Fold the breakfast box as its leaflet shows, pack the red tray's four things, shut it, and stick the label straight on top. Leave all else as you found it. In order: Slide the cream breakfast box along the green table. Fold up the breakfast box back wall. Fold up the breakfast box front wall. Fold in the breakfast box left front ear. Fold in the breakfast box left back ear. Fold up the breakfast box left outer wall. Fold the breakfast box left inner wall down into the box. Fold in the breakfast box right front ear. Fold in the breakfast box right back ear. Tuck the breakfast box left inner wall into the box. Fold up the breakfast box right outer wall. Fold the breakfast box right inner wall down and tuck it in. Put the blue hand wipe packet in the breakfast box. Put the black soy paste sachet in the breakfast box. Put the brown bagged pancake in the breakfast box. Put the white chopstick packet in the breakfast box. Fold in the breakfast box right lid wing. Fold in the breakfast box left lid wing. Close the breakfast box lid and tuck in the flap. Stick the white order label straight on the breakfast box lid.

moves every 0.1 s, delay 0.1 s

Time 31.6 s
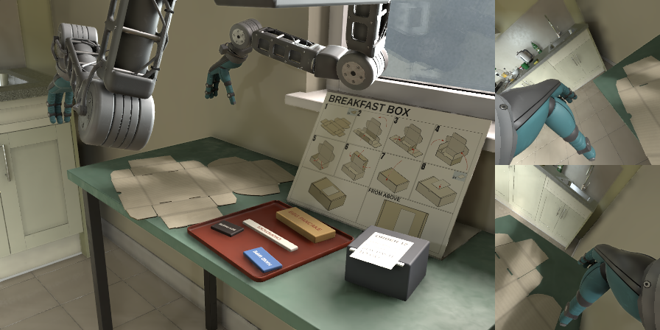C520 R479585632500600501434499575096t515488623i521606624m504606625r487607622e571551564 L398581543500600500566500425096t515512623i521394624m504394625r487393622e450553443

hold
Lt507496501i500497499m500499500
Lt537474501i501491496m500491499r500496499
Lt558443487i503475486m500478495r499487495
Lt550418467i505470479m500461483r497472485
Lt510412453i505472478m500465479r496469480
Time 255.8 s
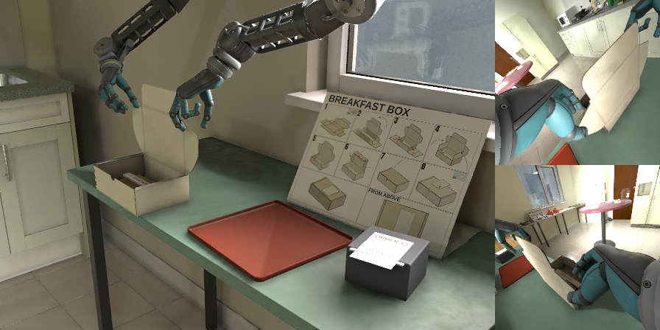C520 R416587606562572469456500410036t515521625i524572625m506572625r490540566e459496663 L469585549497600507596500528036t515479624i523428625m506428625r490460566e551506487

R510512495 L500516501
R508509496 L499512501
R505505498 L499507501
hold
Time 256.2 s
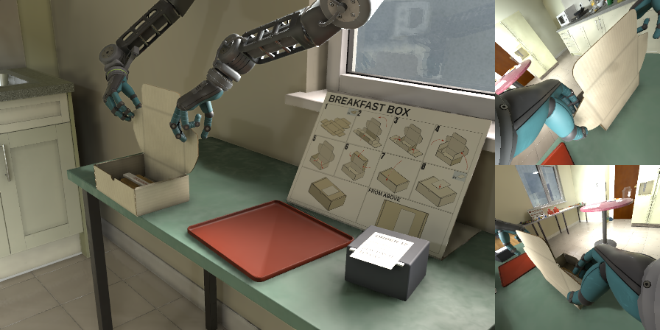C520 R420591604562572469456500410036t515521625i524572625m506572625r490540566e461498660 L469592550497600507596500528036t515479624i523428625m506428625r490460566e549508489

hold
Rt500504499i500499500m500498500 Lt500498500i500502500m500502500
Rt500506499i500496500m500495500 Lt500495500i500505500m500505500
Rt500506500 Li500505500
Ri500496500m500495500 Lt500496500i500505500m500505500
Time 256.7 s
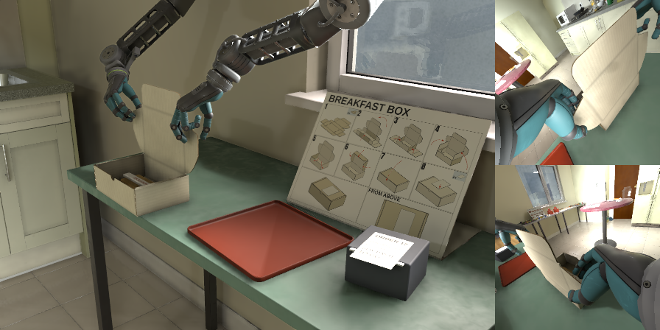C520 R420591604562572469456500410030t515525624i524570625m506569625r490540566e461498660 L468592550497600508596500528030t515476624i523431625m506431625r490460566e549508489

Rt500503500i500496500m500495500 Lt500496500i500505500m500505500
Rt500504500i500496500m500495500 Lt500496500i500505500m500505500
Rt500504500i500496500m500495500 Lt500496500i500505500m500505500
Rt500504500i500496500m500495500 Lt500496500i500505500m500505500
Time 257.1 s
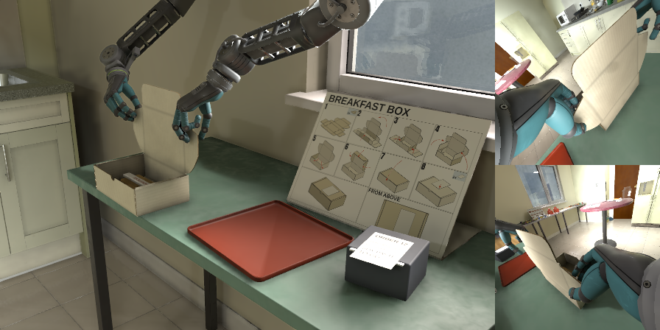C520 R420591604562572469456500410020t515529624i524565625m506563625r490540566e461498660 L469592550497600508596500528019t515471624i523437626m506437625r490460566e549508489

Rt500504500i500496500m500495500 Lt500496500i500506500m500505500
Rt500504500i500496500m500495500 Lt500496500i500506500m500505500
Rt500504500i500496500m500495500 Lt500496500i500501500m500505500
Rt500504500i500496500m500495500 Lt500496500m500505500
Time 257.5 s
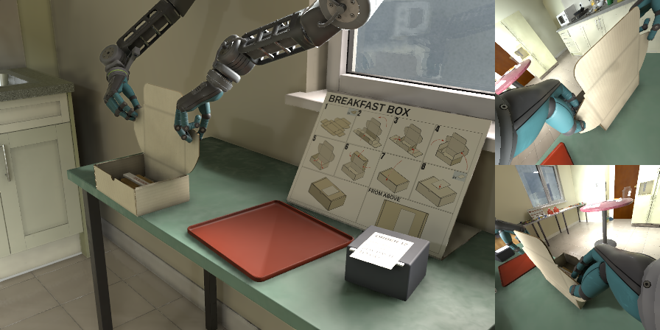C520 R420591604562572469456500410009t515534624i524560625m506557625r490540566e461498660 L468592550497600508596500528009t515467624i524443626m506443626r490460566e549508489

Rt500504500i500496500m500495500 Lt499496500m500505500
Rt500505500i500496500m500496500 Lt499495500m500504500
Rt499500500i500495500 Lt500495500
Rt500509497i499496499m499496498 Lt501493498i499506498m500503498
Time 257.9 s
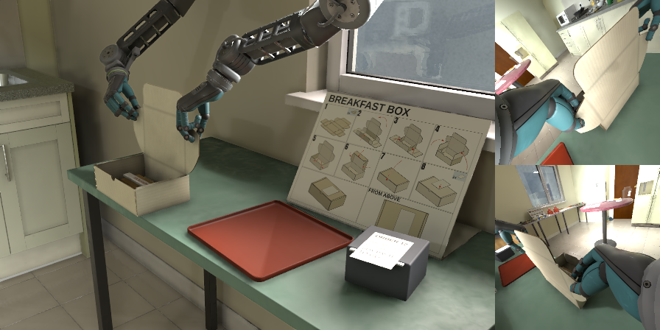C520 R420591604562572469456500410002t515537625i524557626m506552626r490540566e461498660 L469592550497600508596500528003t515462625i524441626m506448626r490460566e549508489

Rt502521491i498491496m499491494r500500497 Lt502482493i498512496m500509495r500499498
Rt504532484i497487493m499487491 Lt503472485i497517493m499514491r500500497
Ri497486493m499486491r500500497 Lt503471485m498514491r500500497
Rr500500497 Lt503471485i497516493m498515491r500500497
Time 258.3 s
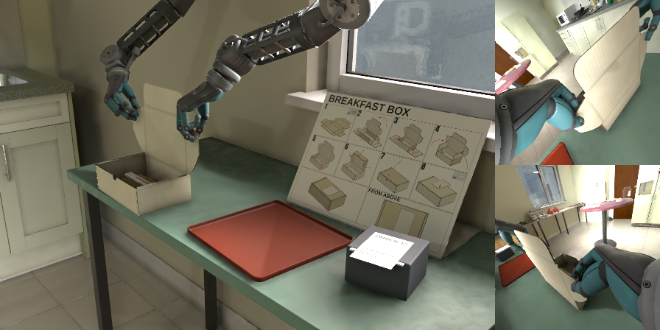C520 R420591603562572469456500410000t516540624i524555625m504551624r490540563e461498660 L469592550497600508596500528000t516459624i523444625m506450625r490460563e549508489

Ri497486494 Lr500500497
R499500499500497501500t503529486m500486492r500500497 L499500500500503500500
R498500498501494502500r500501497 L498500499500507500500r500499497
R496499495501489503500 L495499497500512500500
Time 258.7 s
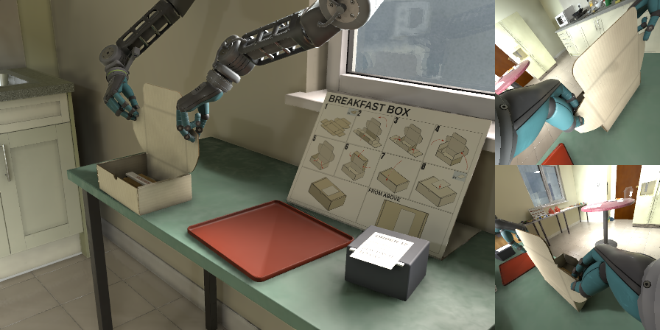C520 R420591603562573471458499409000t516540624i524555625m506551625r490540560e460498660 L468592550498600508597500525000t516459624i523444625m506450624r490460560e548509489

R496499493501485503500r500501497 L494500497500516500500
R495499492501482504500 L492500497500518500500m499514492r500499498
R496499491502482505500 L492499497501518500500
R496499489502482505500r500501499 L491500498501518499500
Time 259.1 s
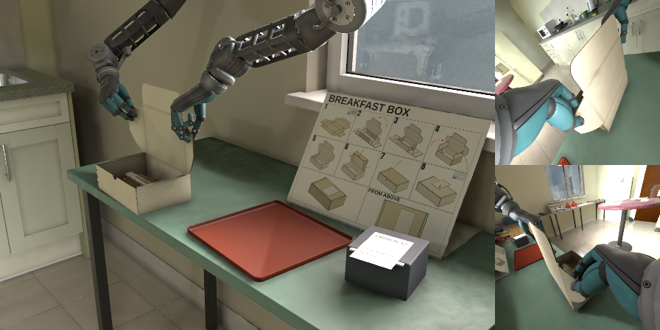C520 R418591601563577486479499402000t516540624i524555625m506551625r490541557e453500663 L466592548499600508600500502000t516460624i523444625m506451624r490458557e546510481

R496500488501482504500 L489500498501518499500t502470485r500499499
R496500487501482504500 L487500499501518499500
R497500486500482505500 L487499500502518499500
R500500487500482505500 L488499502502518499500
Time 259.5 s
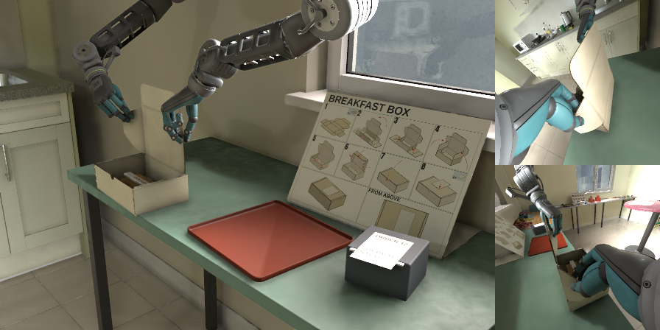C520 R416591597558581504506501400000t515540624i524553624m507551625r490542556e443503664 L462592547503600509597499476000t516460624i523445625m506451625r490457556e540512472

R501500487499482505500 L488499504501518499500e470510477
R502500488499482504500 L488500505501518499500e468510479
R502500488498483504500 L488500504502518499500t502470485i498513495
R503501487498483502500i497490495m498484490r500501500 L489501504503518499500
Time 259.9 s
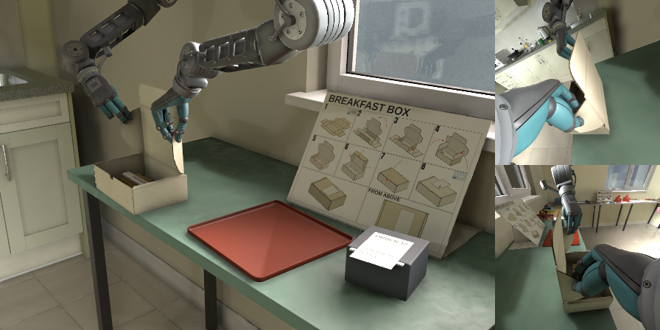C520 R416591593550585518532501405000t514540624i524552624m507552626r490542556e434506663 L457592547507599509587498451000t515460624i523446625m506451625r490457556e528516463

R502502487499482500500 L490501504504517498500
R501503487499482500500 L490502504505517497500
R501503488499482499500i498492496m498482489 L490502504505518496500
R502503489498483499500 L491501504505518497500
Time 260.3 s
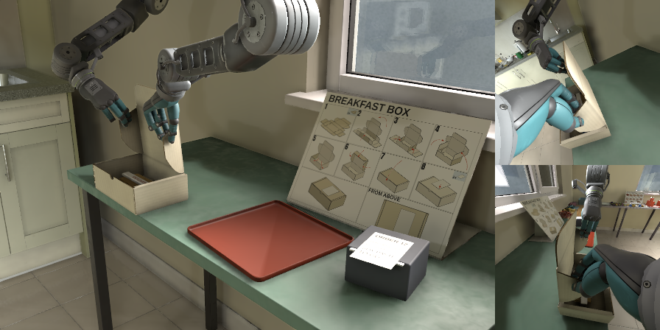C520 R417592588543585530557500418000t513540624i523551623m506553626r490543556e425512659 L453593548512599512572499430000t514461624i523447625m506450625r490457556e513519454

R502502490497484500500 L491501504505518497500
R504502490495484501500 L492501505505518497500i498510496m499515491
R503503490494484501500 L491502504506517497500
R501505490495488498500t506529485i498493497m497481488 L492504502508514495500
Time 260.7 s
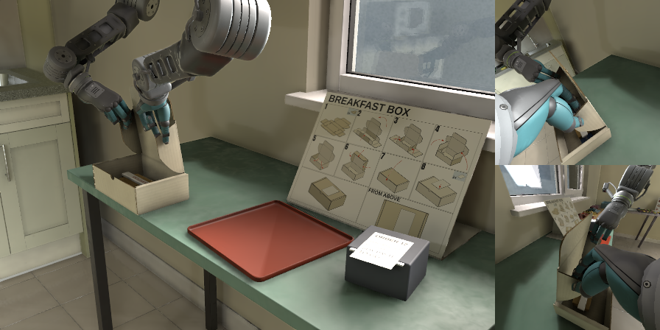C520 R417593585534587536576498435000t514540624i523551623m507553626r490543556e418516653 L450594549519597514551502414000t514461624i523447625m506449625r490457556e495518448

R498508489498492495500 L491507499509509491500
R495511489504498492500 L490510496510504488500
R493513489509503489500 L490512494510499486500
R493515491511505488500 L491514493510496485500
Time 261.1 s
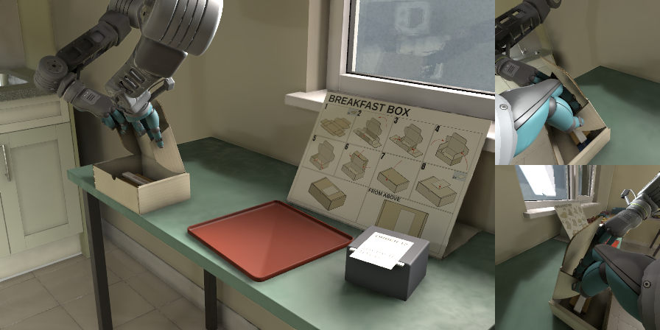C520 R415596582538583541581492442000t514540623i523551623m507553626r490543556e414521645 L446597548534591524542508410000t514461624i523448625m506449625r490457556e478515445

R495517493512505487500 L493516494510495484500
R496517495513505487500t507529486m497480487 L494517496510495484500i499508496m498517490e500512515
R497517496513505488500 L496517497509495484500
R498518498513505489500e485507471 L498517498508495483500
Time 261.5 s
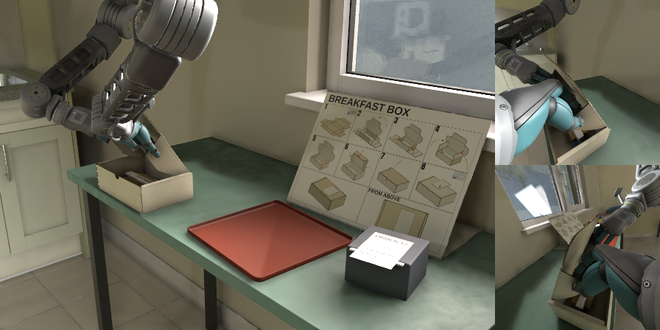C520 R412602580555565553575490435000t514540623i522551623m507553626r490543556e409527631 L444603545550577539550511414000t514461624i523449624m507449625r490457556e475517448

R500518500514506490500e484504472 L501518500508495483500
R501518502514506492500 L503517502507494483500t504469484i498506497
R504517504513506493500 L506516503505494484500
R507509505508505498500i499494498m497479486 L508509505501496490500
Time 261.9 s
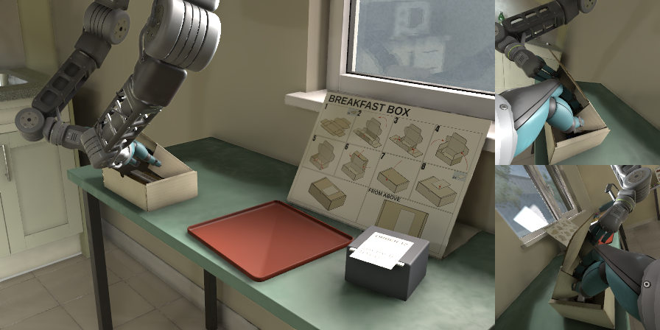C520 R412608581567544560569494428000t514540623i523551623m507553626r490543556e403530618 L444609545563559551559507420000t514461624i523449624m507449625r490457556e475523457

R509499506501504504500 L509499508496497498500
R509493506497503507500 L509494508493498504500
R508491505495502508500 L508492506493498506500
R505493501495502506500 L505493504495499504500m498518489
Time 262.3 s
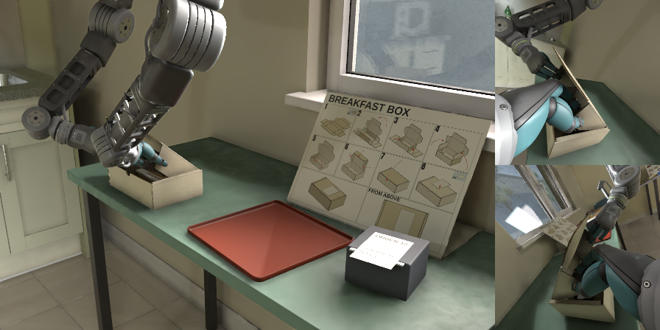C520 R414608584567546558566499425000t514540623i523551624m507553626r490543556e405529622 L448609547561561551563502422000t514461624i523448624m507449625r490457556e478523456

hold
hold
R502500498 Lt504472487i499505498m499516490
Rt508529486i499495498m497478485 L501500503t502487495i500502499m500508496
L502500503500499500500t500501500i500499500m500499500
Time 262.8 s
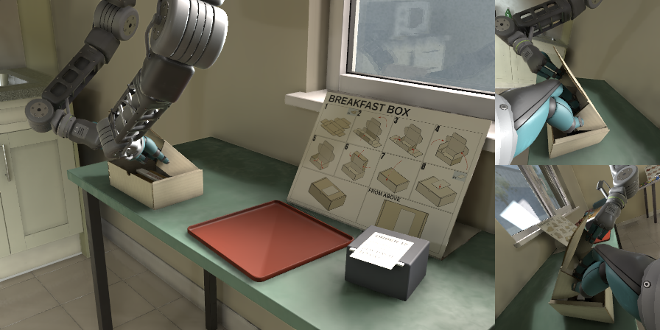C520 R415606585566550556565499424000t514540623i523551624m507553626r490543556e407528628 L448607547559564549563501422000t514461624i523448624m506449625r490457556e479521453

L503500504499498500500t500502500i500497500m500497500
L503500504t500503499i500495500m500495500
L503500503499499500500t500511499i500486501m500484500r500501503
L501498502500498500500t501516499i501484501m500483500r500501505
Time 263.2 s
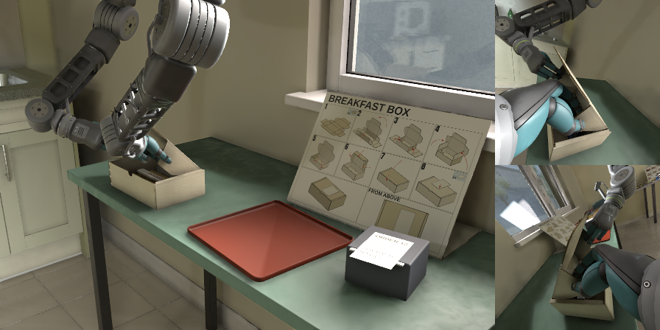C520 R415606585566550556565499424000t515540624i523552624m506552626r490543556e407528628 L449607549558565549564501423007t514467624i523445624m506445625r490457556e479521453

L500496499500498500500t501516499i501487501m500486500r500501505
L496492495499499500500t501510499r500501505e496494492
L492488492t501504500i500497501r500501505e493491489
L489486489499499501500t500497501r500501504
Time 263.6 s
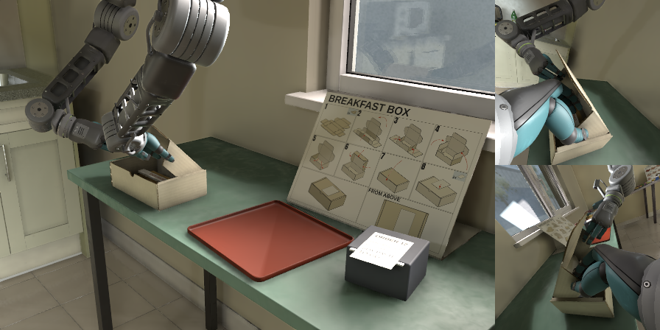C520 R415606584566550555565499424000t516540624i523553624m506552625r490543556e407528628 L448604548557565550566500425040t515484623i524430625m506428625r490459563e479520451

L491485487t500494501i500499500
L495487484499500500500
L500490480
L509494475
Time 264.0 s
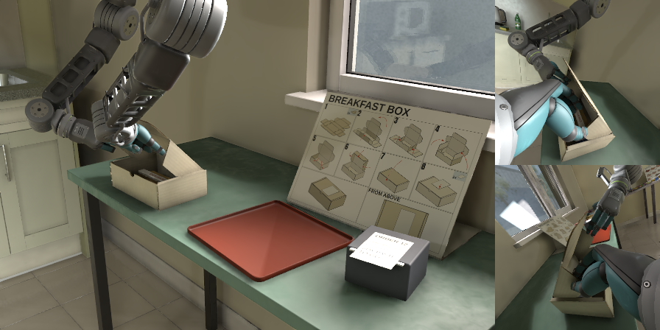C520 R415606584566550555565499424000t516540624i523553624m506552625r490543556e407528628 L445599542556566550566500425036t515479624i524428625m506428625r490460566e479516446

L516497471
L518498475499498499500e518487484
L516496481497496498500
Rt505528486i498493497 L511492491495493495500
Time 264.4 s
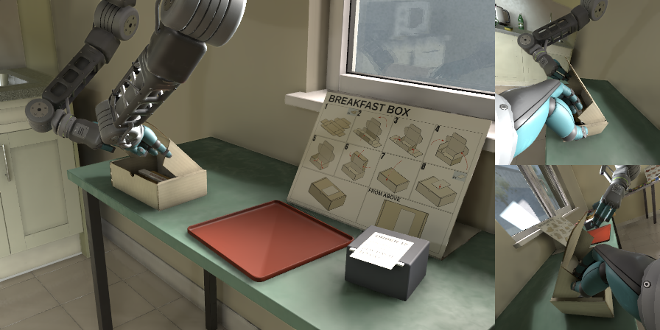C520 R415606584566550555565499424000t516540624i523553624m506552625r490543556e407528628 L451597531555567550568498427036t515479624i524428625m506428625r490460566e486511439

L507488501494491493500
L503485508492489493500
L502484511491487493500
L501484512492487493500
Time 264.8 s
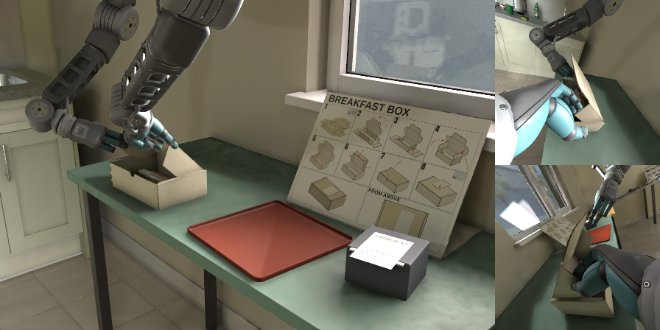C520 R415606584566550555565498424000t516540624i523553624m506552625r490543556e407528628 L453591532554567551577484438036t515479624i524428625m506428625r490460566e487505433

L501484512493487492500e506499499
L500484512492487492500e519506504
L500484513491487492500
L499483513491486492500
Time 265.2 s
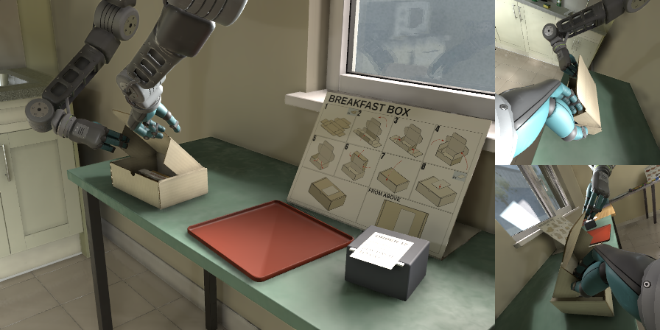C520 R415606585566550555565499424000t516540624i523553624m506552625r490543556e407528628 L454584537552567553585469456034t515479624i523431625m506428625r490460566e489503432

L499484513491486492500i501496501
L500483513491486493500
Rt504529486i499495498m498478484 L499483513492486493500i501496501
L500483513492486492500i501495501
